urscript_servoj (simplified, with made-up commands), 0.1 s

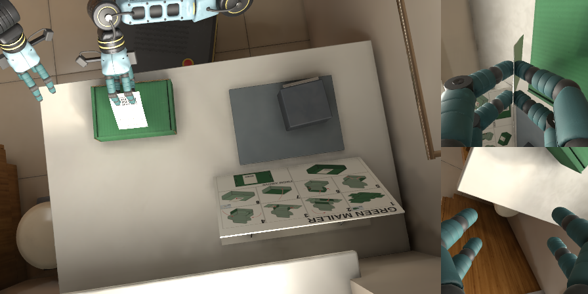R joints 20 52 -42 129 35 -82 10, 432 -184 970, 41 8 -91, 62 71 35, 75, tips 18 -45 131, 19 46 131, -19 46 131, -19 -46 131. L joints 21 15 -62 115 -21 -98 70, 455 47 983, 72 16 -67, -66 -13 -74, 0, tips 19 5 130, 19 -7 130, -19 -7 130, -19 4 130. Torso joints 811. Base. Camera 685 307 2134, -12 -1 -99, -10 99 0
right: servoj([0.3503, 0.9121, -0.7388, 2.2582, 0.6057, -1.4337, 0.1716])
right: rq_move(85)
right: set_thumb([0.018, -0.045, 0.131])
right: set_index([0.019, 0.046, 0.131])
right: set_middle([-0.019, 0.046, 0.131])
right: set_ring([-0.019, -0.046, 0.131])
left: servoj([0.3703, 0.2659, -1.0862, 2.0104, -0.3608, -1.7095, 1.2144])
left: rq_move(255)
left: set_thumb([0.019, 0.005, 0.130])
left: set_index([0.019, -0.007, 0.130])
left: set_middle([-0.019, -0.007, 0.130])
left: set_ring([-0.019, 0.004, 0.130])
set_torso([0.811])
set_base([0.000, 0.000, 0.0000])

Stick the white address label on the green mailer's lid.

right: servoj([0.3516, 0.9109, -0.7388, 2.2592, 0.6068, -1.4356, 0.1717])
right: rq_move(84)
left: servoj([0.3856, 0.2013, -1.1179, 1.9574, -0.3805, -1.7181, 1.2285])
left: set_thumb([0.019, -0.001, 0.127])
left: set_index([0.019, 0.005, 0.124])
left: set_middle([-0.019, 0.007, 0.123])
left: set_ring([-0.019, -0.007, 0.124])
set_base([0.000, 0.000, -0.0002])
